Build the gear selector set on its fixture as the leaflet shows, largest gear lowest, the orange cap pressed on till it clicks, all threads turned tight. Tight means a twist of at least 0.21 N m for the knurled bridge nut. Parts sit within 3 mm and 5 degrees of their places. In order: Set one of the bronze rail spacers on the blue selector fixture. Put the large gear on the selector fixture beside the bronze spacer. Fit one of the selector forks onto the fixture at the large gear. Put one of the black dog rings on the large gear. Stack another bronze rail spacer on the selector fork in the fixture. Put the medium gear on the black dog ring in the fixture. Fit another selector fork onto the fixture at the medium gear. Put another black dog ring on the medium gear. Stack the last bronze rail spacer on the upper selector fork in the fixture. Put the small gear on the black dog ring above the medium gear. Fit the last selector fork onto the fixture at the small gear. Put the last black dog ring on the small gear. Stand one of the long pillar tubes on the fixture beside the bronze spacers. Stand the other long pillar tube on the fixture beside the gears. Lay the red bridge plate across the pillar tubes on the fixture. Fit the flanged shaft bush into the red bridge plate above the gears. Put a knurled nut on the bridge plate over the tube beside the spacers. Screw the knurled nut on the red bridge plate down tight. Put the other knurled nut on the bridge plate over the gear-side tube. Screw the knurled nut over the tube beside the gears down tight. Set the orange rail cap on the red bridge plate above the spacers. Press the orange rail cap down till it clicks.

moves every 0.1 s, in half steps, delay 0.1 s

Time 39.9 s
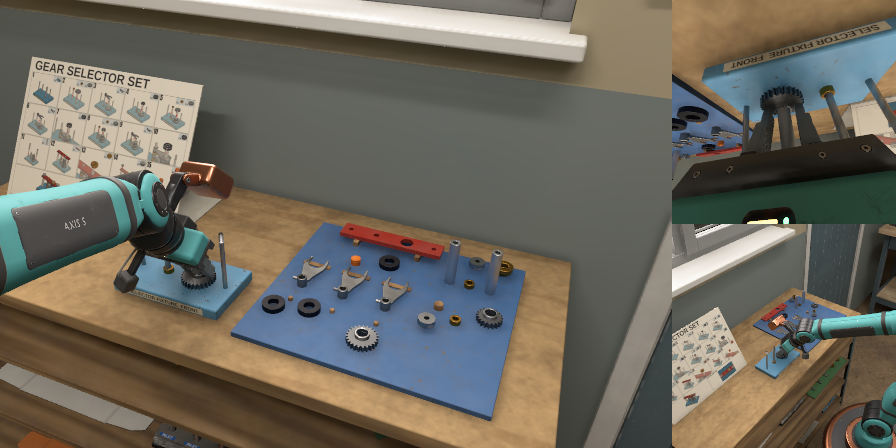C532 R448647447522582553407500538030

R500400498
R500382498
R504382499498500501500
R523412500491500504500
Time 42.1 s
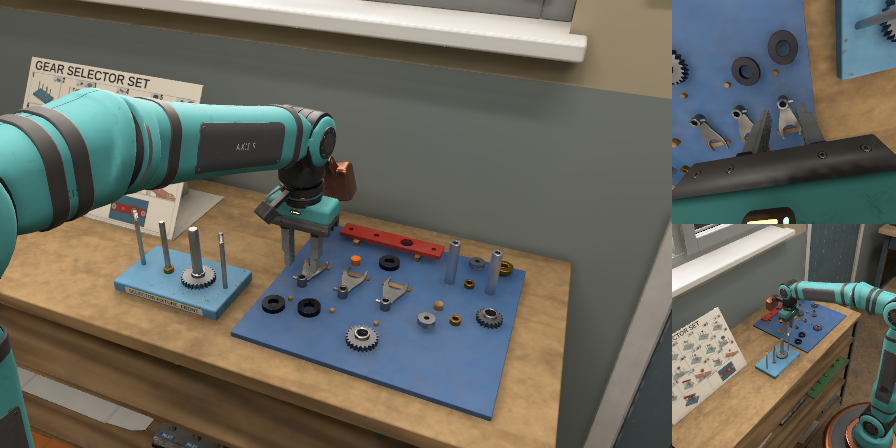C532 R491645449500600500408500539036

R493520494
R493532494498500500500
R495536497
R497530497
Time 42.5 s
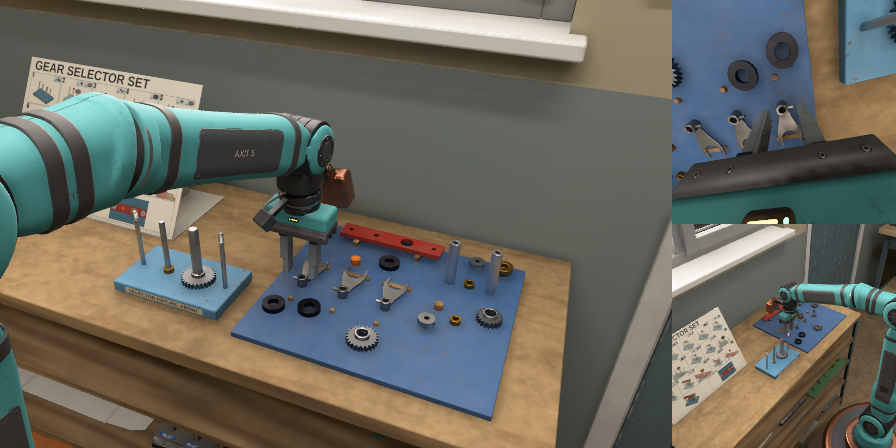C532 R490649448500600500408500539036

R497522497
hold
hold
hold
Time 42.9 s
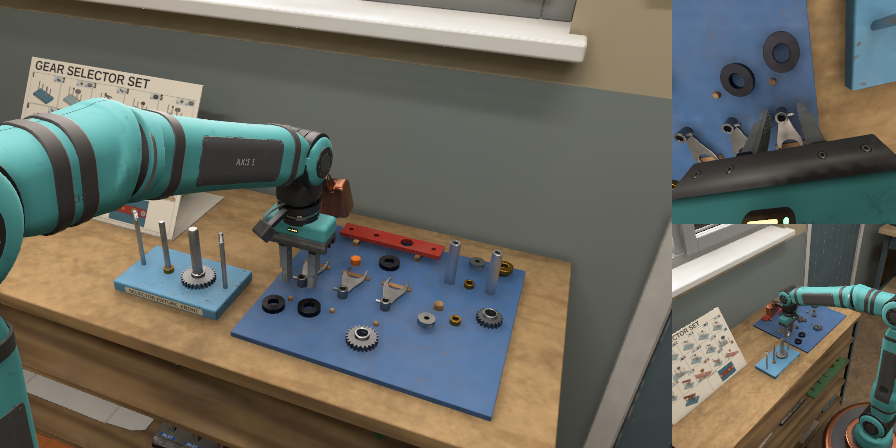C532 R490653448500600499408500539036

R500498500500500500475
hold
hold
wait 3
R498482500
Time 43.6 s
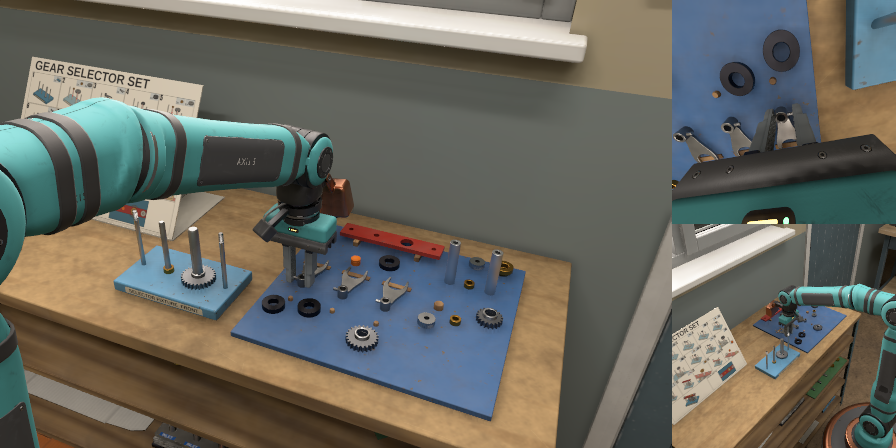C532 R490653448500600499408500539024

R496462499500502500500
R485424500500510498500
R467396500500524498500
R433386503500552498500
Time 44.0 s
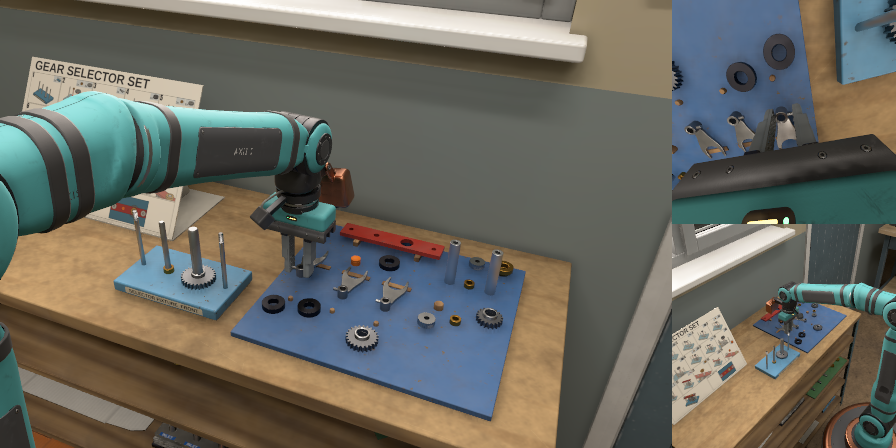C532 R489646448500600499409501542024

R400396505500578500500
R378420510502596500500
R369438510502602500500
R368452509502604500500
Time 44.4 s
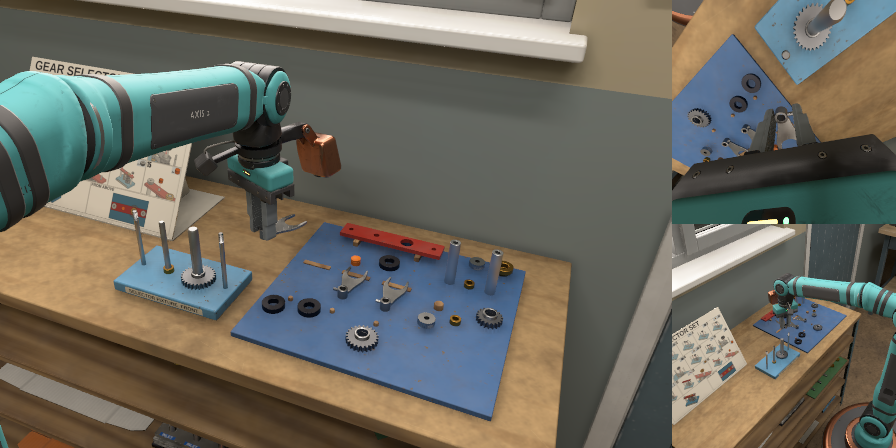C532 R472628450501600500438501578024

R366456509500604502500
R368456507500602502500
R372458508500600502500
R389474507500588500500
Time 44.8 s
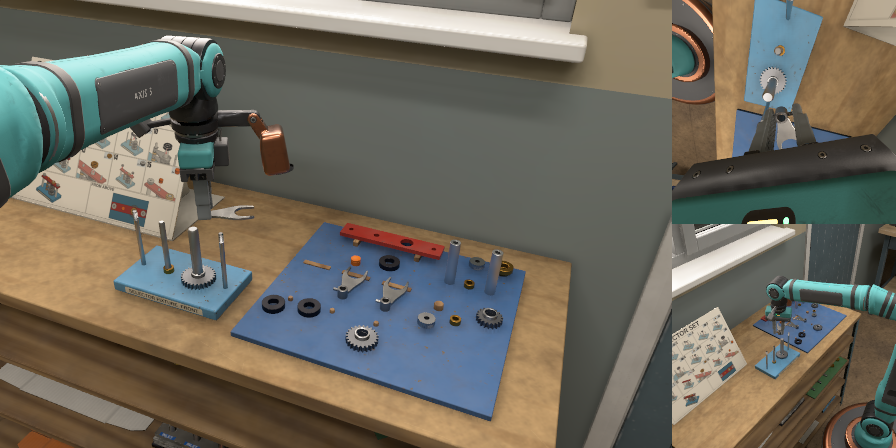C532 R449621451501600500496500600024

R412498506500570500500
R441520503500546502500
R469530500501524502500
R488524499
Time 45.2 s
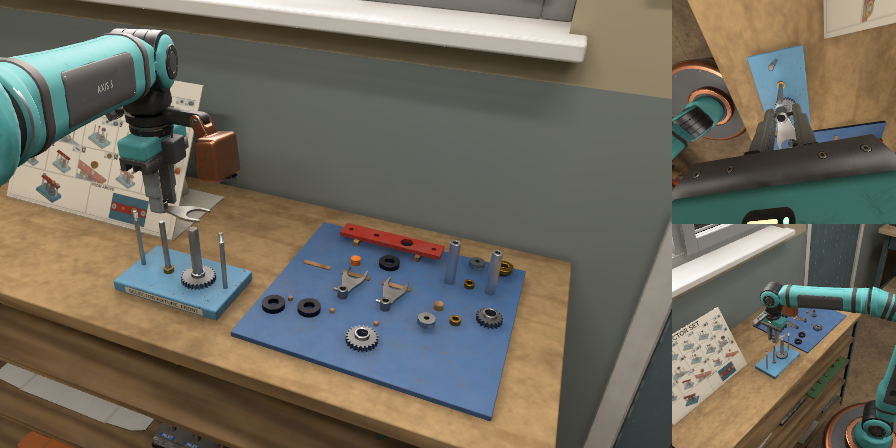C532 R434621452501600499536500593024

R499512498
R500504498500500500500
R500500498
hold
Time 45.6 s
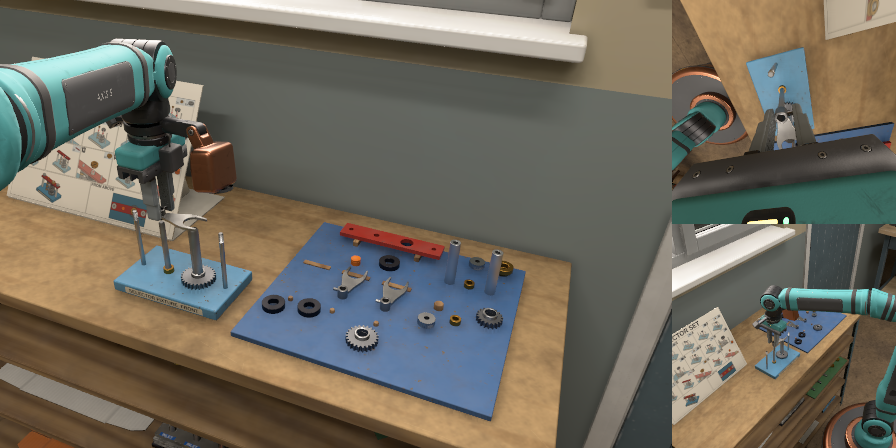C532 R434623452500600500538500593024

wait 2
R500502498500502500500
R500506498
R501512496
R499522498
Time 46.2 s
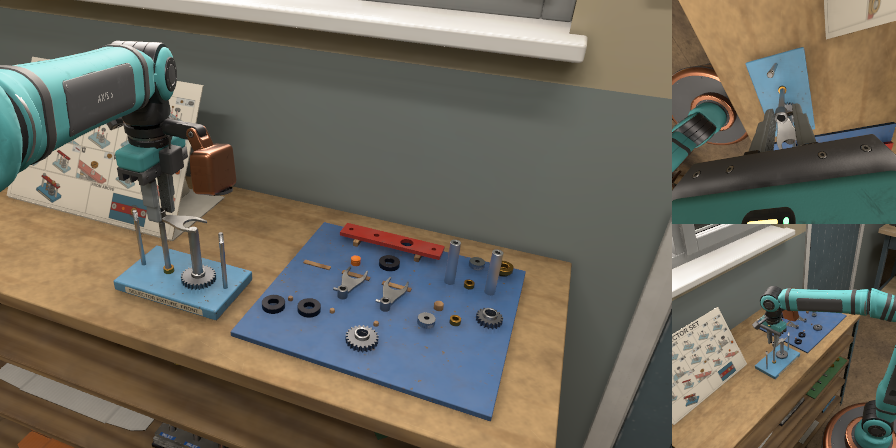C532 R434624452500600500538500592024

R499534498
R500550498
R500562498
R500566498
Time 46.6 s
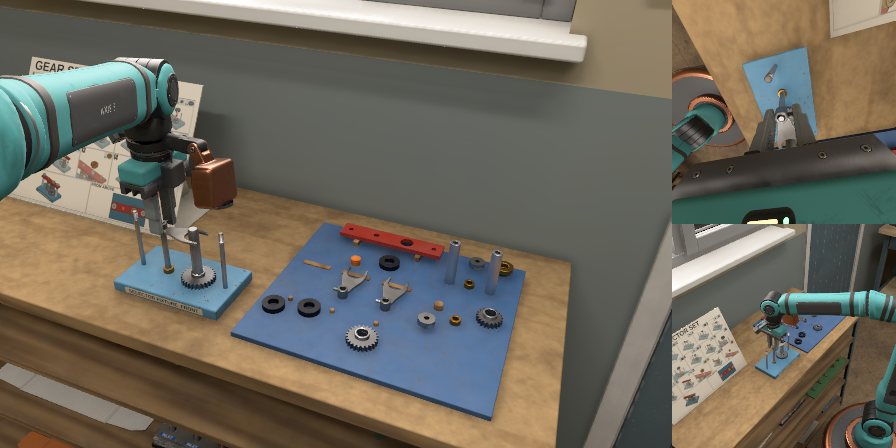C532 R434631452500600500539500592024

R499564498
R500554498
R500546498
R500534498
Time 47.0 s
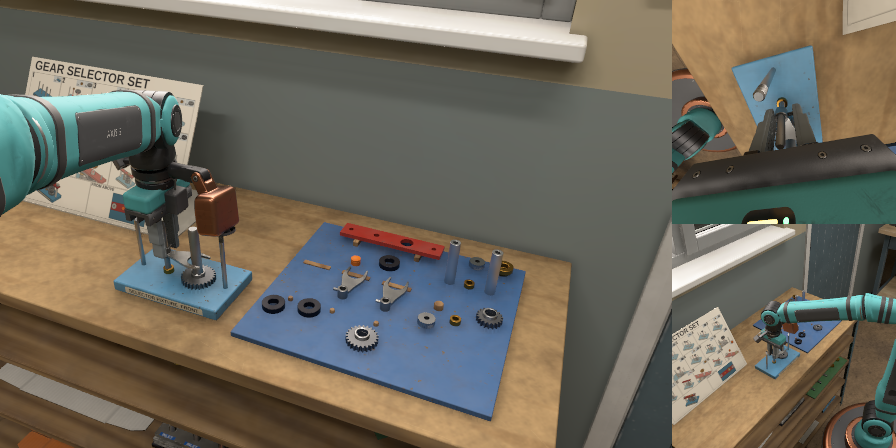C532 R434643452500600500539500592024

R499526498
R499520498
hold
hold
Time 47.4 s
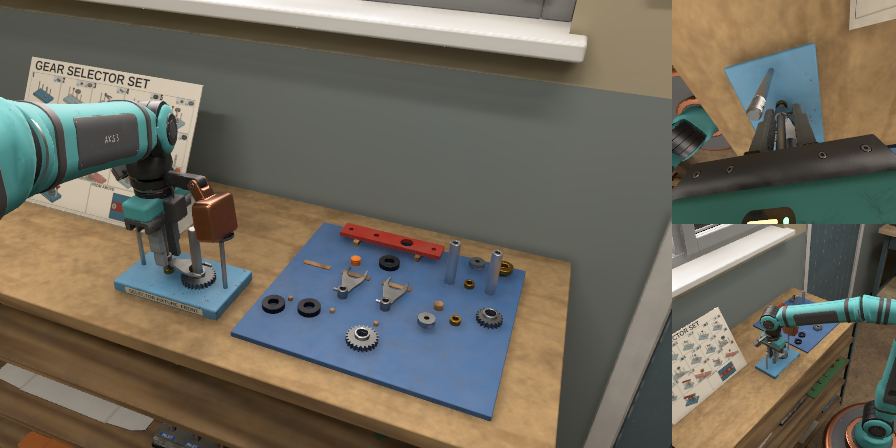C532 R434646452505600499539499592024

hold
R498506500
R498504500
R498502500
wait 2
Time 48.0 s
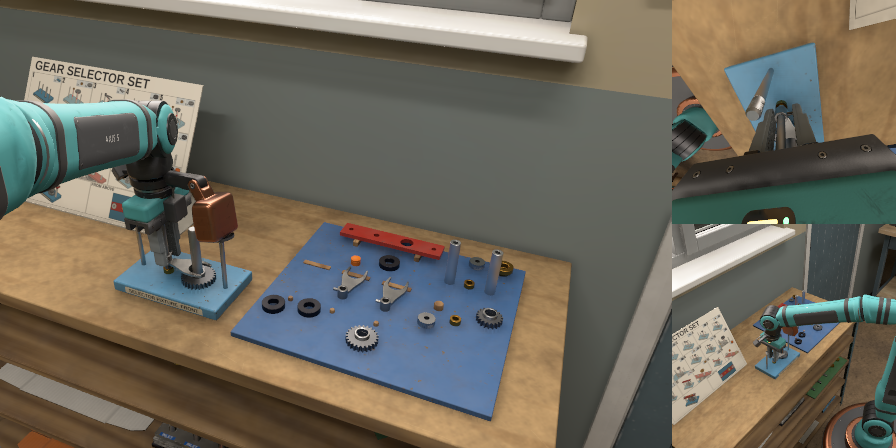C532 R434646452504600499539500592024

hold
R499504498
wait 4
R500504500
hold
hold
R498506500
hold
hold
R498504500
hold
hold
hold
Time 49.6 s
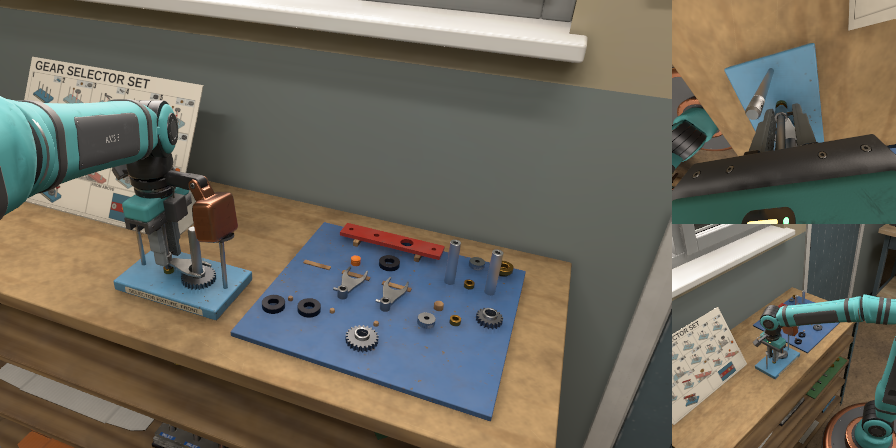C532 R434645452504600499539500592024

R496504499
R497504497
hold
R499506496
hold
R500506498
hold
R500504500
hold
R498504501
hold
hold
R498506500502498509500
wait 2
R496504499
hold
R497504497
hold
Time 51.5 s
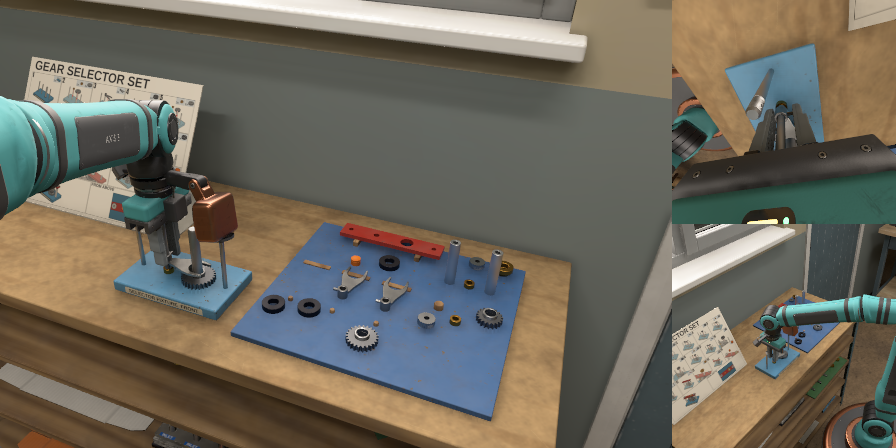C532 R434645452504600499539500592024

R499506496
R501506496
hold
R502504499
R500504500
hold
R498504501
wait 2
R498502500499498504505
R499498498497498497500
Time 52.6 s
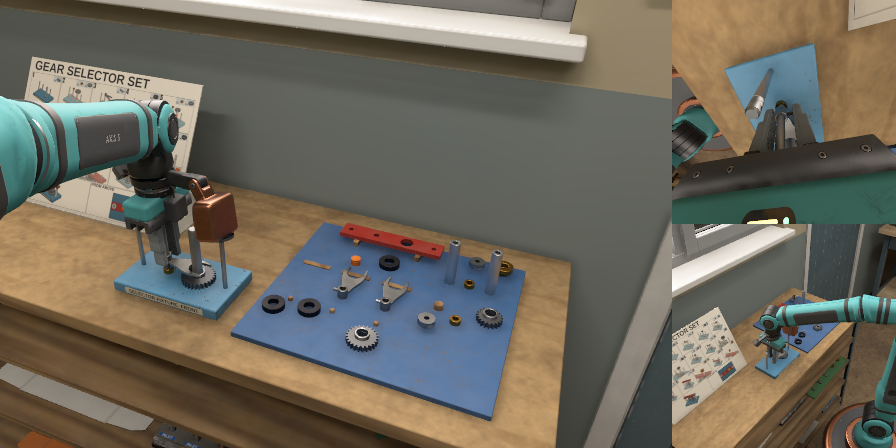C532 R434645452504600499539500592024

R499500498496498493500
R500500498497500489500
R500502498497500489500
R500504498497500489500
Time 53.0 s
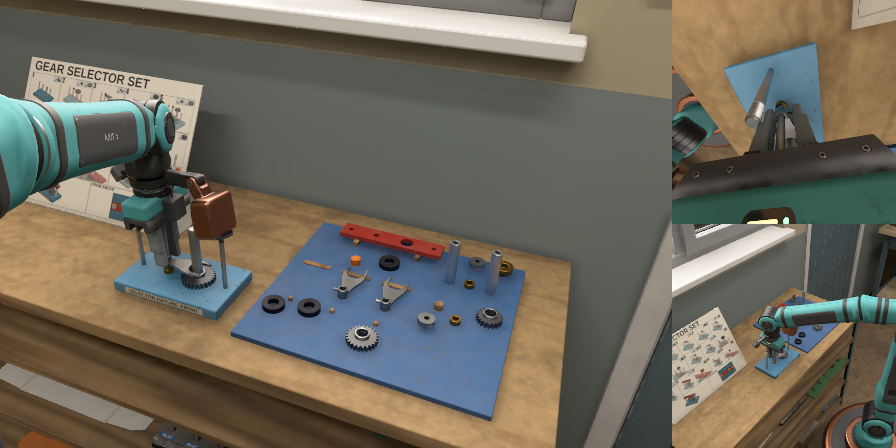C532 R434646452507600496539501592024

R500506498496500493500
R500506498498500493500
hold
hold
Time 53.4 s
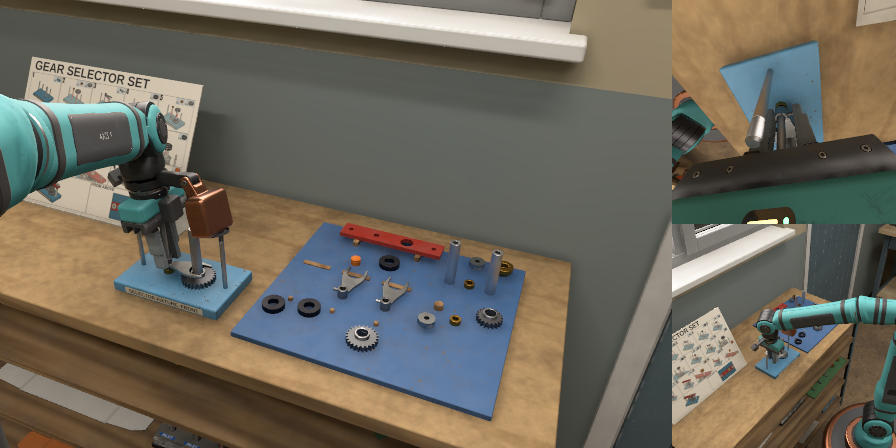C532 R434647452513599494539501592024

R499496498500500500500
hold
hold
R500498498500500500510
